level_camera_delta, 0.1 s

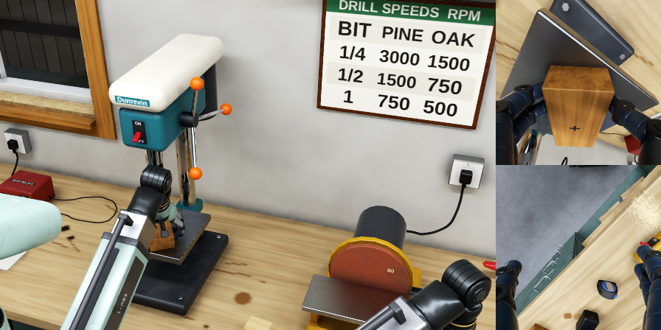R 352 909 708, 0 100 0, -43 0 90, 126, tips 0 -75 146, 12 74 147, -12 74 147. L -244 950 1207, -9 93 35, -97 0 -26, 59, tips 0 37 145, 12 -39 147, -12 -39 147. Camera 1170, -1 52 85, 100 1 0

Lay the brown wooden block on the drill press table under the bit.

R500500500 L504500518500500500485t500471492i500525495m500525495
